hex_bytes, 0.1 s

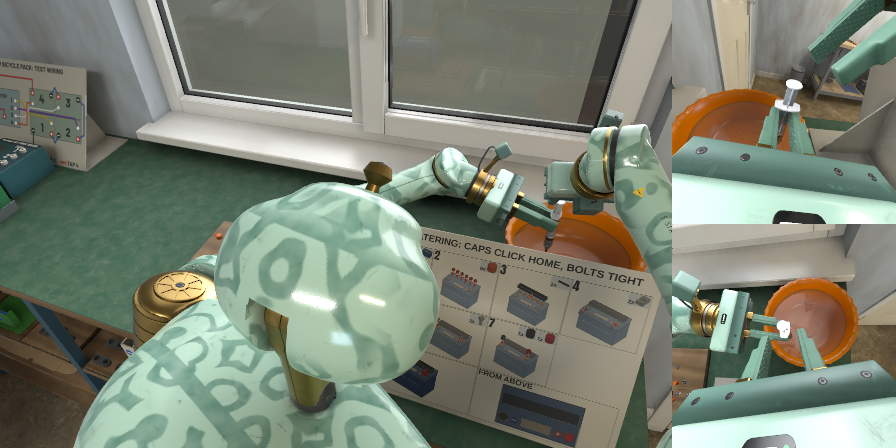R 347 513 619, 11 79 60, 98 0 -18, 37. L 347 591 653, 84 25 -48, -49 0 -87, 15. Base. Camera 772, -5 66 75, 100 8 0

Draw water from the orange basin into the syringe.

7EA803840800800800A9D7B87FC815800800800FF5800800800
